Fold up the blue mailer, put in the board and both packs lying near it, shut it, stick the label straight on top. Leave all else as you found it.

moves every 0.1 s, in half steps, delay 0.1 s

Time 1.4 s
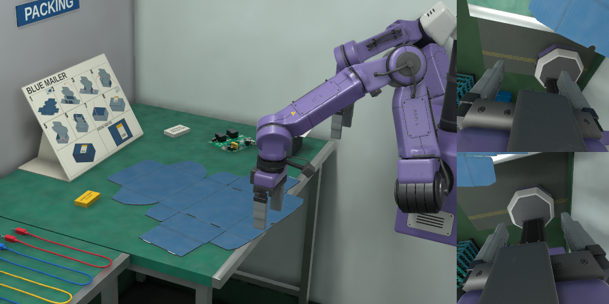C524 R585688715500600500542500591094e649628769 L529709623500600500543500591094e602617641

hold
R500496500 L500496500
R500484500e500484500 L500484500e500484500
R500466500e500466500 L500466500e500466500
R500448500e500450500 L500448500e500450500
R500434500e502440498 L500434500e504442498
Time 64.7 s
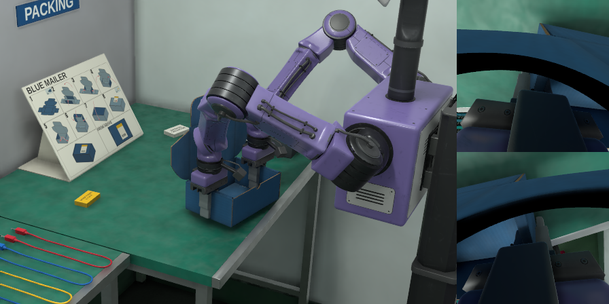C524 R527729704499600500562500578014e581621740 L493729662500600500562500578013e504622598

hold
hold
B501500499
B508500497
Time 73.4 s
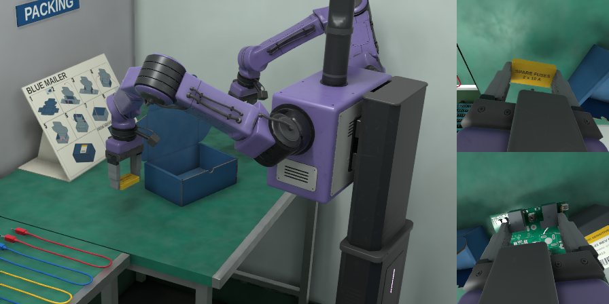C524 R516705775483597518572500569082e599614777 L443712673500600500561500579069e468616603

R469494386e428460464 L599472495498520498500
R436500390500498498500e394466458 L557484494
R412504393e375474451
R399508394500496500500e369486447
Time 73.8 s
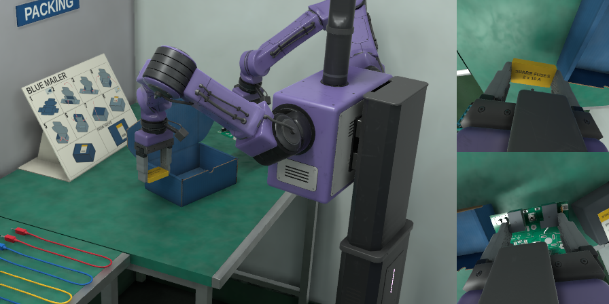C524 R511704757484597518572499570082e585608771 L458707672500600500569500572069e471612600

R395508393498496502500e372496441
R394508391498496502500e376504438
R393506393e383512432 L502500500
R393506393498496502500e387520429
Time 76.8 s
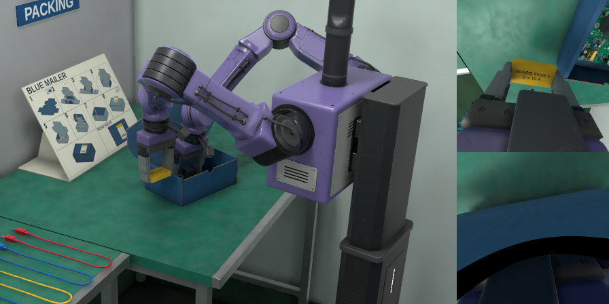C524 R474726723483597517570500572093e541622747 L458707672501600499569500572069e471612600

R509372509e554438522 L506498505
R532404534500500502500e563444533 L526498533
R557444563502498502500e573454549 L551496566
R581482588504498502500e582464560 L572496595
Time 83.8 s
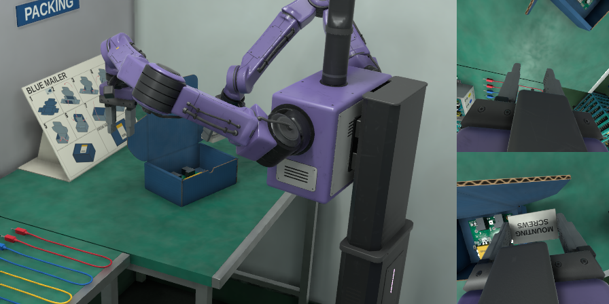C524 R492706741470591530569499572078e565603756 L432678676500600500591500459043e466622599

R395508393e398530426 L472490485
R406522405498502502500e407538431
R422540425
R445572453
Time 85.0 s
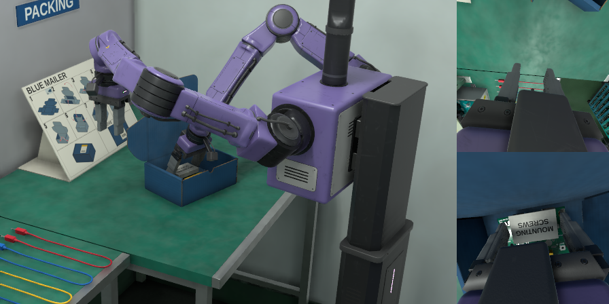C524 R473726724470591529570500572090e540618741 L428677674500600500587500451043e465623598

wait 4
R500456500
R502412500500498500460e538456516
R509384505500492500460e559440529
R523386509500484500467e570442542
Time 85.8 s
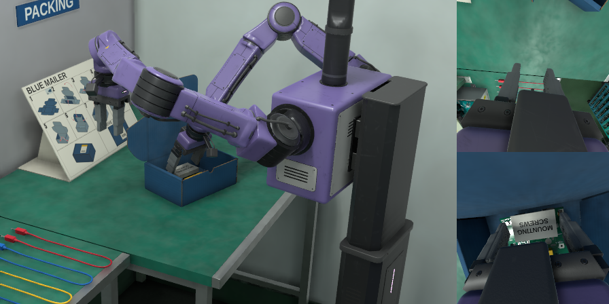C524 R472718724470591529569500572060e545613743 L428677674500600500587500451043e465623598

R540406519500472502500e580450555
R554424524500462502500e591460571
R563438527500454504500e601470582
R569442528502450504500e609482585
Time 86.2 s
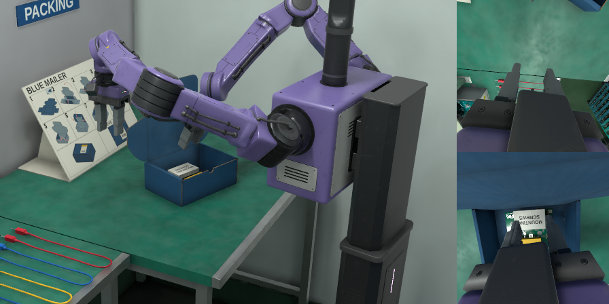C524 R479703726465590524558501582043e558606752 L428677674500600500587500451043e465623598

R571444530502450504500e615494588
R571444528502450502500
R571446528500450502500
R571446530500450502500
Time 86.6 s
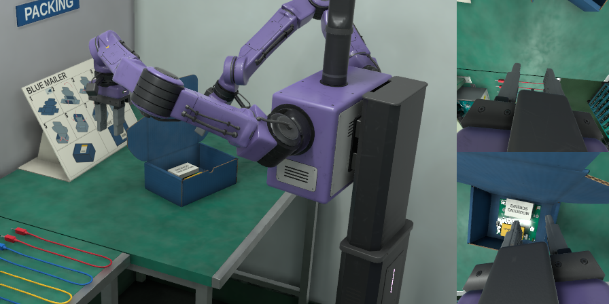C524 R490694731457589514533501594043e577605766 L428677674500600500587500451043e465623598

R567450532500450502500
R560456535502450504500
R548468540502448504500e606574560
R537478546502448504500e593582553
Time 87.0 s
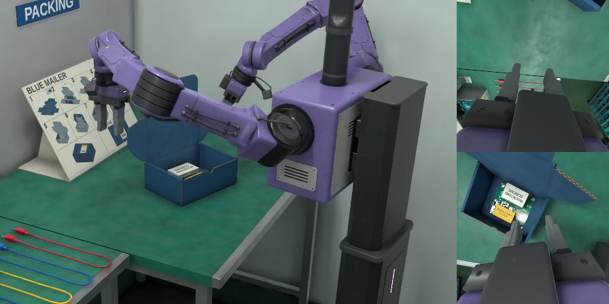C524 R500686736453588502507501600043e596613777 L428677674500600500587500451043e465623598

R528486552500450502500e577584545
R524490553500450502500
R522492553500450502500
R522492553502450504500
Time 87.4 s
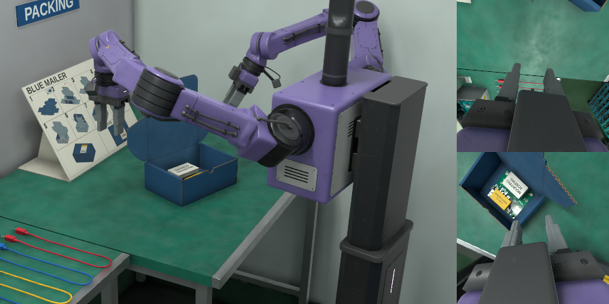C524 R505684744453588489479501598043e608626783 L428677674500600500587500451043e465623598

R522490553502450504500
R520490551502452504500
R516494538500464502500
hold
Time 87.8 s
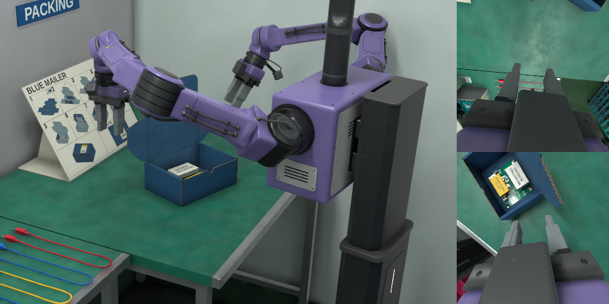C524 R508682752456587477454500589043e614633785 L428677674500600500587500451043e465623598

hold
hold
hold
hold
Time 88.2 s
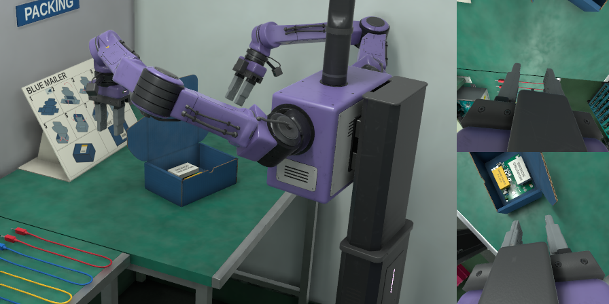C524 R509682753457587474449500586043e615634785 L428677674500600500587500451043e465623598

B499500499
B491500492
B476500481
B460501469
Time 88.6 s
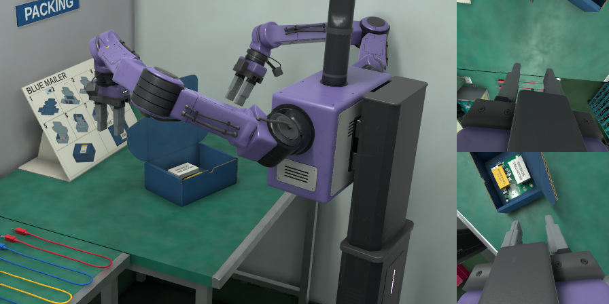C524 R511683754457587475450501587043e621634782 L429678675501600500586499450043e467623599

R513494495502500502500 L512492497500500502500 B448502461
B444502458
B448502462
B459501470
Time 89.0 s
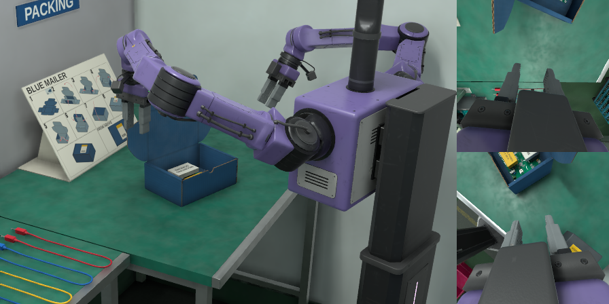C524 R541682747454586480460500592043e652634762 L451676679500600500580500440043e478623599

B475500480
L492506501
hold
L494504503
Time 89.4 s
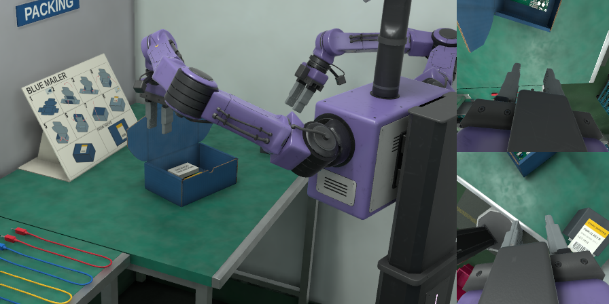C524 R552682743453586483464499593043e661634756 L459677679500600500577500437043e481623598

R498500500
hold
hold
hold
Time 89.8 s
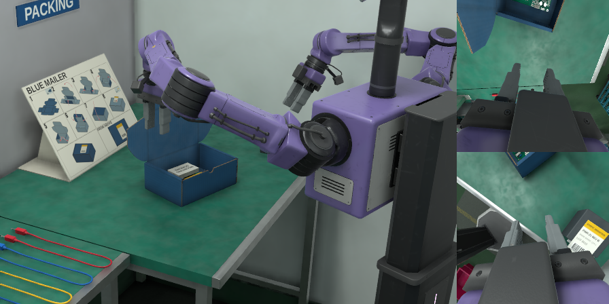C524 R551682743453587482464500593043e661634756 L458677679500600500577500437043e481623599

hold
hold
hold
hold
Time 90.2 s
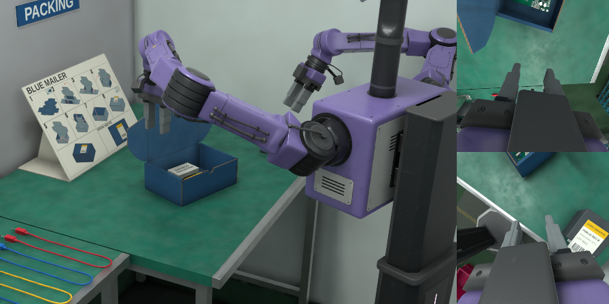C524 R551682744453587482464500593043e661634756 L458677680500600500577500437043e481623599

hold
Re499520506
Re499534510
Re499542512
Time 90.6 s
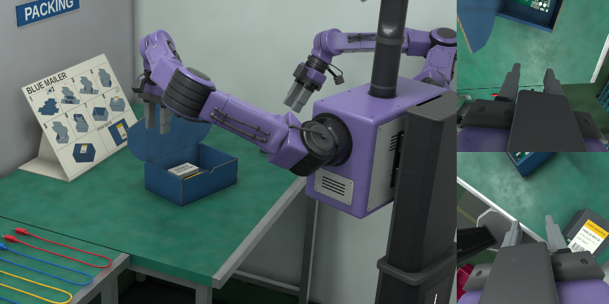C524 R551682744453587482464500593043e661636757 L458677680500600500577500437043e481623599

Re497544512
Re497546512
Re495540509
Re493542509
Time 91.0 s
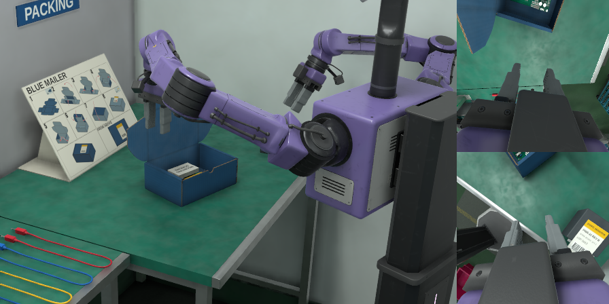C524 R551682743453587482464500593043e660643758 L458677680500600500577500437043e481623599

Re495538507
Re493540507
hold
hold
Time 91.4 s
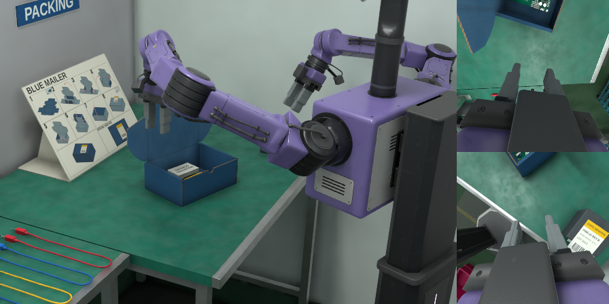C524 R551682744453587482464500593043e660649760 L458677680500600500577500437043e481623599

hold
hold
hold
R460500514500490500495e458506515 L486500517500502500495
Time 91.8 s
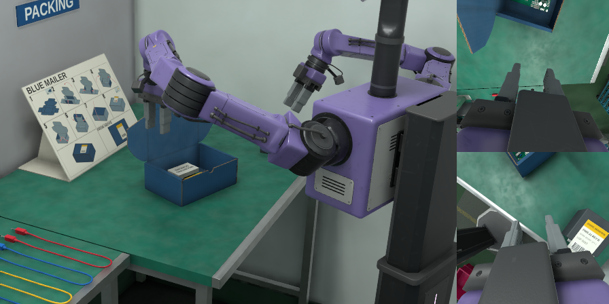C524 R551682744453587482464500593043e659649760 L458677680500600500577500437043e481623599

R420500529500480500500e412506526 L470502533500504500500
R385502541498472500500 L458504548
R368506547498470500500 L450506553498506498500
R366504547498470500500 L450506553500506498500
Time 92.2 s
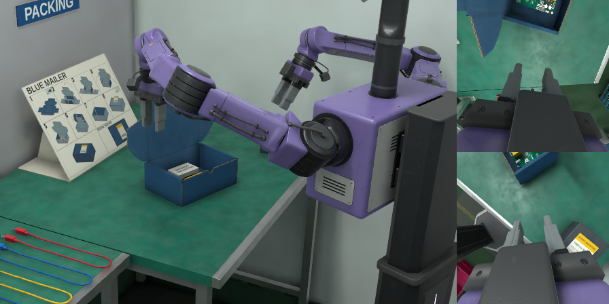C524 R537682749456587476453501588038e644650764 L453677685500600499576499435038e481623607

R368502547500468500500e347504503 L452504553500506500500
R368500547500468500500 L454502553500506500500
R368502547500468500500 L454502553500506500500
R368506547500470500500 L452504553500506500500
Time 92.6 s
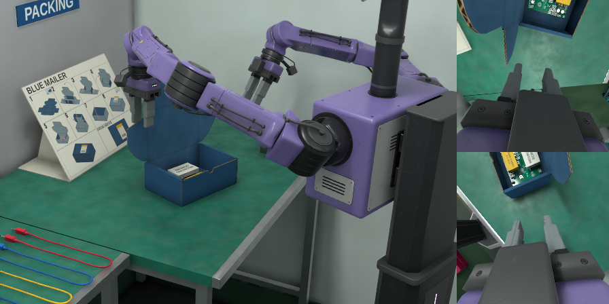C524 R517682756462587468439502579038e619650763 L445678694501600499574498433038e481625619

R374510542500472502491 L454510549500506500491
R399524523502480502500 L468524537
R426544500502488502500e407520453 L481540522e501534530
R450562482 L493554509
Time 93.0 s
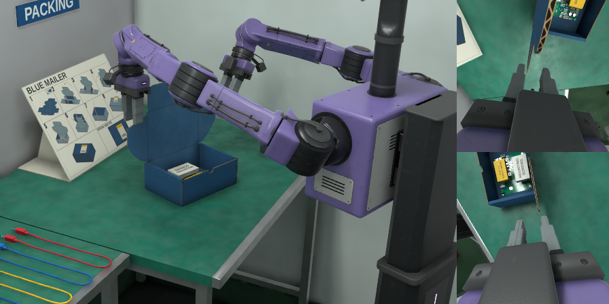C524 R499686761466586463429503570029e597650755 L439681700502600499572498431029e483629629

R465566474502498502485 L498560502500500502485
R478552477502504500500 L500546500500496502500
R492530485502510500486 L502528496500490502486
R504512486500524500500 L509510493500478500500
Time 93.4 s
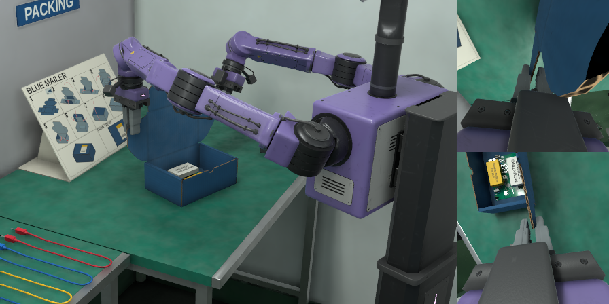C524 R495694758466587464430502571006e594654753 L439688701501600499573498432002e482632629

R510508481500536500500 L515506490500464500500
R513508475500546500500e562500535 L519506488500454500500
R513508473502550500500 L521506488500450500500
R514508469502550502500 L525506489502448500500e498480468
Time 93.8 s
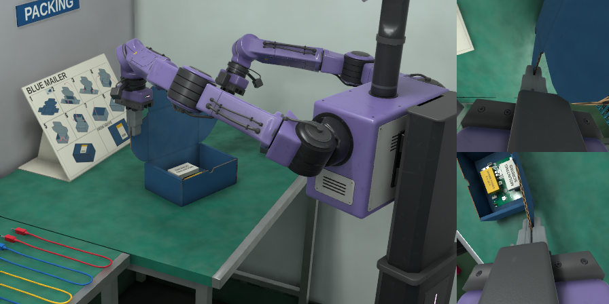C524 R497694755458587473447501585006e603653758 L442688698500600500586500448002e481629625

R514510467502550502500 L527506489502448500500
R512510465504550504500 L529508489504446502500
R510510465504552504500 L529508489506446503500
R508512463503552506500 L531508491506446503500
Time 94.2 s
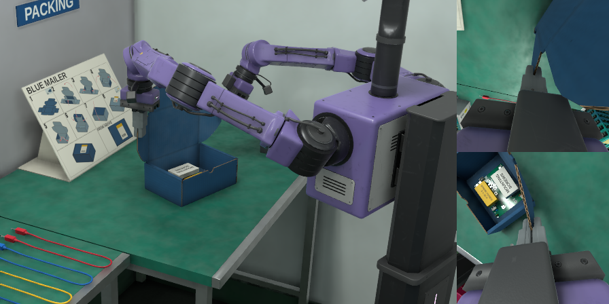C524 R500694751450586487472498596006e611650761 L446689696498600502597503475002e481626619

R506512464503552506500 L531510491508448503500
R504512464503550506500e504474498 L531510493508448503500
R502512464503550508500e494476495 L531510495508448503500
R500512464503550508500e485478492 L530510497508448501500
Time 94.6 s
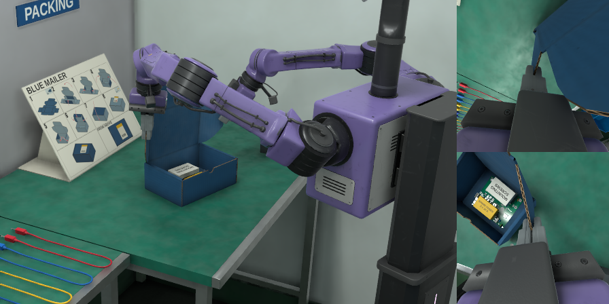C524 R501695745445583504500495600006e613646761 L451689695494600506600506503002e482622614

R498512466503552510500e479476490 L530510499508448501500
R496514467503552510500e466476484 L530510501510448501500
R493514469503552510500e460480481 L530512501510448501500
R491514469503552510500e452484478 L530512503510448499500
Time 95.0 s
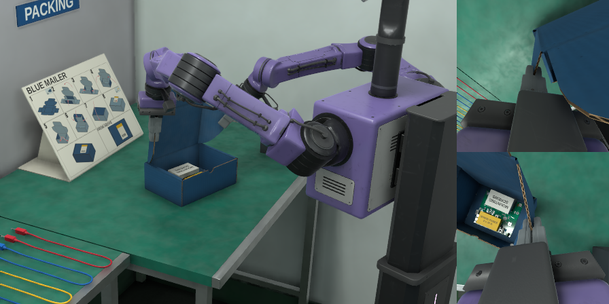C524 R501696740444580521527494596006e609642759 L455691695490599510595507531002e484618611

R491514471501552512500e447484474 L528510505510448499500e511482493
R489514471501552512500e445484472 L527510507512450499500
R487514472500550514500 L525510509512450497500
R487514472502548514500 L525512509514452498500
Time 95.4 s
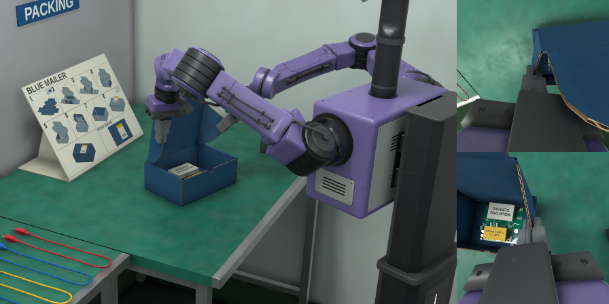C524 R500697735446576537553497585006e601639755 L460692696486598514583504556002e486615610

R489516475504546517500 L525514507516454502500
R495524477511538523500 L524522501523462509500
R501532478519528530500e455508471 L525530493528474517500e517474472
R506538483526514533500e464520480 L524536485531486526500e518474466
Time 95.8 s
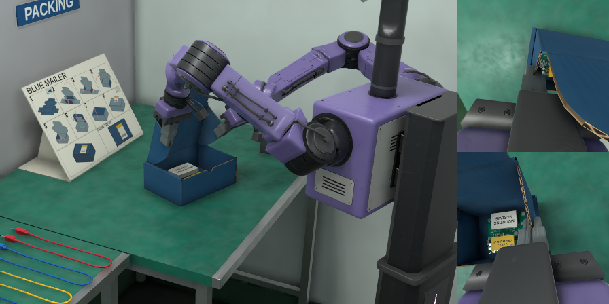C524 R499700731447567552570500571006e592638750 L463694696477595522569500573002e489610608

R512542485530504536500e470530484 L524540481533496530500e520476470
R511544489534498536500e470536484 L523544478532502534500e518478480
R513542491534496534500e470540484 L522544480531504532500e510490487
R509530491525496525500 L520532486520504522500
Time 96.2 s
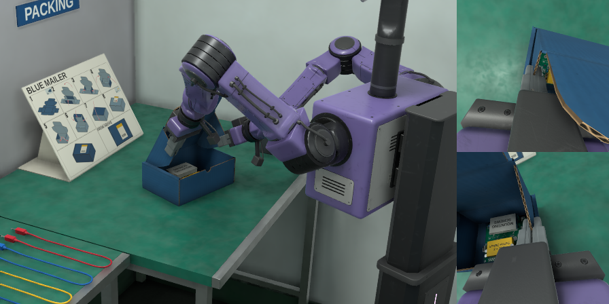C524 R500707729437546563571501570006e587643747 L466701693459583538567499574002e492607604

hold
L508508499504502502500
hold
hold
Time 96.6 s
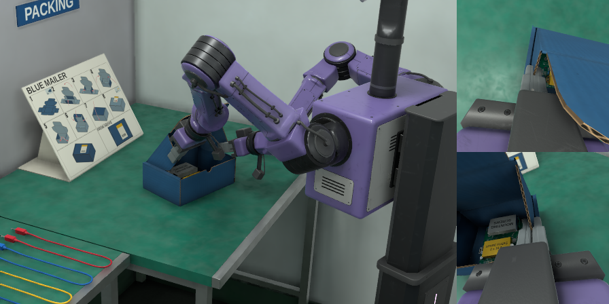C524 R501709728434538565570501571006e586645746 L467703692455578543568499573002e491607603

hold
L500500500498502498517
L498498502
L496496504498504498500
L496490502498504500528
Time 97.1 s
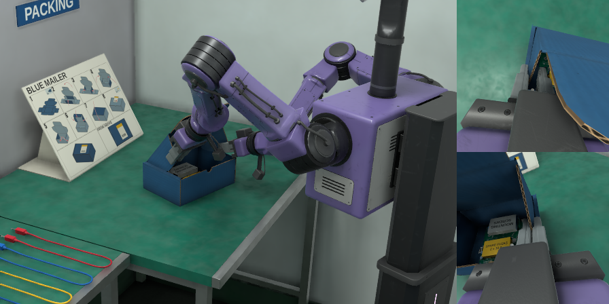C524 R501709728434538565570501571006e586645746 L468703692456579543568499573019e491607603

L510466485496506500500
L524440467492508499500
L525428457484518498500
L519430456476526499500e536476432
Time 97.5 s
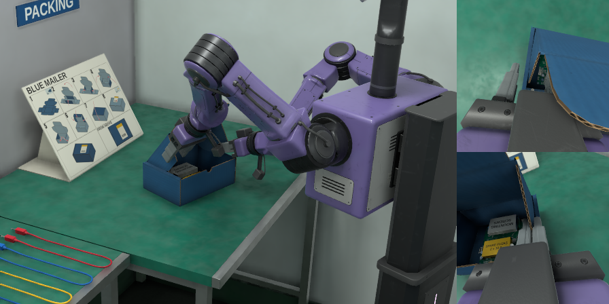C524 R501709728434538565570501571006e586645746 L469697690457580542571500571047e496603597

L511438457470534499500e519496436
L507442460466536496500e509508441
L508444463464540496500e496520447
L508444469464540496540e483534454
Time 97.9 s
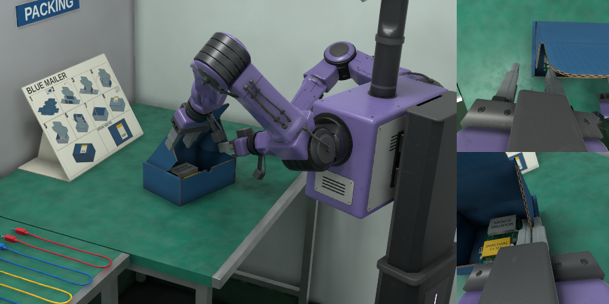C524 R501709728434538565570501571006e586645746 L471687683465586536582510557047e498603587

L506442481466542496540e469544468
L505440494468542494534e463546488
L503440506470544495500e465534508
L502440514472544495500e477514526
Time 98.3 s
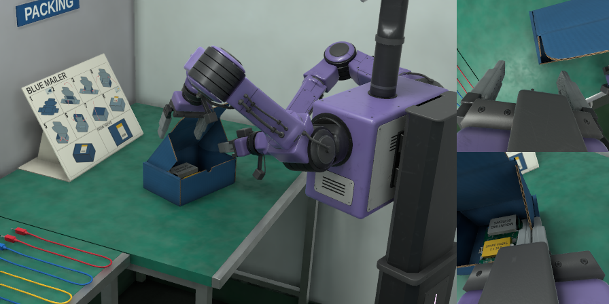C524 R501709728434538565570501571006e586645746 L472678680474593527592516535092e493610584

L502440518474546495500
L503440523474546495500
L503448530476546495500
L504456539478546496500
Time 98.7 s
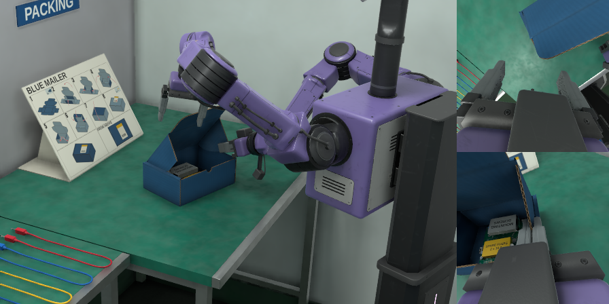C524 R501709728434538565570501571006e586645746 L472669683482596519598517509092e492608590

L502472553481546494500
L503484563483548494500
L502496571485548494500
L504500573487548494500
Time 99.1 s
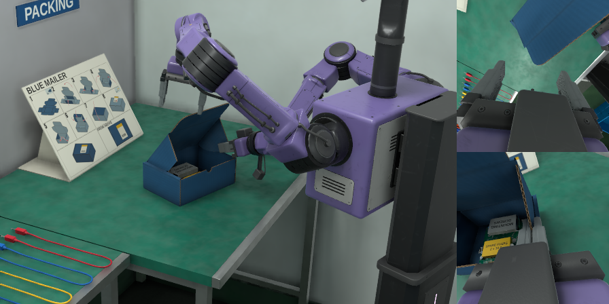C524 R501709728434538565570501571006e586645746 L473664691489599512597513482092e491607603

L504500575487548494500
L504500575489550495500
L504506575489550495500
L507514575489550495500
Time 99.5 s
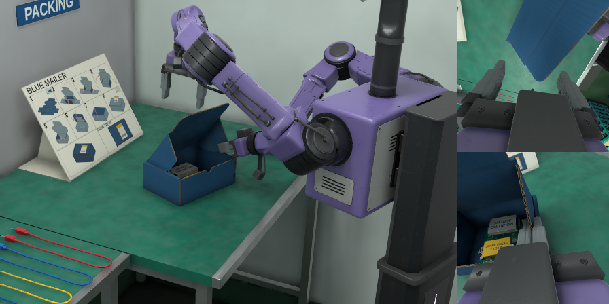C524 R501709728434538565570501571006e586645746 L473664703494600506589508456092e491609618

L517536576489548493500
L528558572489544491500
L536574540489532489500
L542578507487520488500
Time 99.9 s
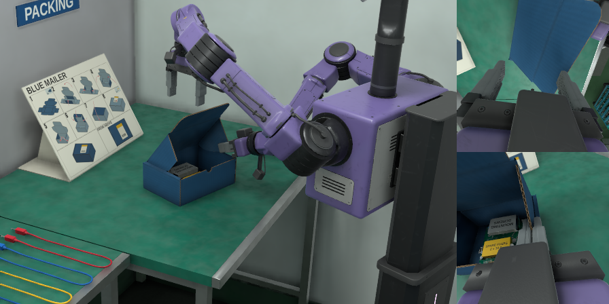C524 R501709728434538565570501571006e586645746 L476670714500600500575500434092e492615633

L538580482487508486500
L529582475486502484495e483532508
L518588484484500482500e484544520
L507588495484500484500e487550529
